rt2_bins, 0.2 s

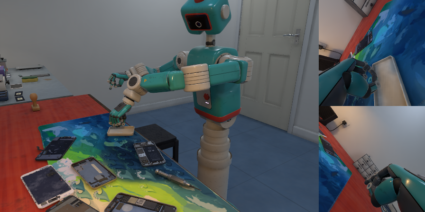R 409 -222 864, 67 4 -74, 74 4 67, 0, tips 14 29 53, 12 31 82, 4 29 49, -6 27 43, -15 25 40. L 471 -1 777, 0 0 -100, -100 -1 0, 0, tips 12 -26 72, 13 -34 73, 5 -30 42, -6 -27 38, -14 -28 34. Camera 745 728 1108, -49 -81 -31, -85 52 -1

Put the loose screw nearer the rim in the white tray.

0 128 127 128 128 128 128 255 128 128 128 128 128 128 128 128 128 128 128 128 128 128 128 128 124 120 128 128 128 255 128 128 128 128 128 128 128 128 128 128 128 128 128 128 128
